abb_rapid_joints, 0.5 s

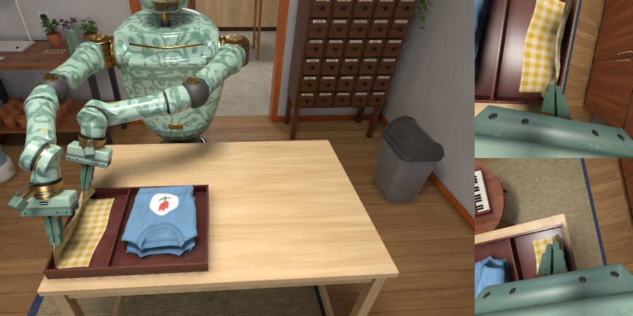R joints 103 16 -103 37 -109 74 2, 754 -225 848, 35 -1 -94, 1 -100 1, 2. L joints 97 -21 -90 51 92 -80 99, 556 -218 850, 31 -27 -91, -3 -96 27, 2. Torso joints 206. Base. Camera 1276 175 1479, -80 6 -60, 6 100 2
T_ROB_R: MoveAbsJ [103.2,15.5,-102.5,37.0,-109.3,74.4,2.1], vmax, fine, tool0;
T_ROB_R: g_MoveTo 2.1;
T_ROB_L: MoveAbsJ [96.5,-21.1,-89.5,50.7,92.1,-80.0,98.5], vmax, fine, tool0;
T_ROB_L: g_MoveTo 1.8;
Set_torso [206.3];
Set_base [0.0,0.0,0.0];

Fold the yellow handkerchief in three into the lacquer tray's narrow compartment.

T_ROB_R: MoveAbsJ [102.8,15.9,-102.5,37.1,-109.3,73.9,2.1], vmax, fine, tool0;
T_ROB_R: g_MoveTo 4.4;
T_ROB_L: MoveAbsJ [96.1,-21.9,-89.7,49.6,91.4,-79.2,98.0], vmax, fine, tool0;
T_ROB_L: g_MoveTo 0.0;
